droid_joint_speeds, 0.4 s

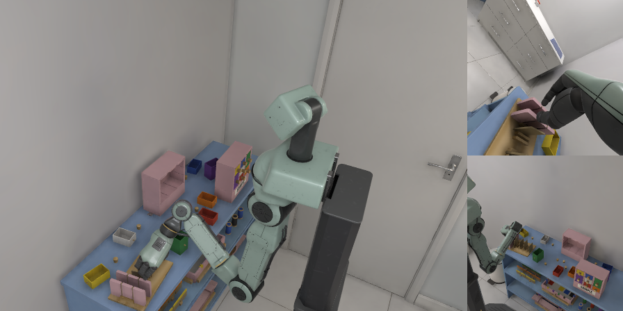R joints 11 1 128 48 -109 -83, 465 77 145, 34 8 -94, -1 100 8, 6, tips 20 38 149, 21 74 150, 8 52 90, -13 48 80. Torso joints 666. Base. Camera -113 918 1375, 27 -77 -57, -92 -38 8

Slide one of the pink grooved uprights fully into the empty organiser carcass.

[0.00, -0.04, -0.08, -0.03, 0.08, -0.10, 0.95, 0.000, 0.000, 0.000, 0.000, 0.000, 0.000, 0.000, 0.000, 0.000, 0.000, 0.000, 0.000, 0.000, 0.000, 0.000, 0.000]
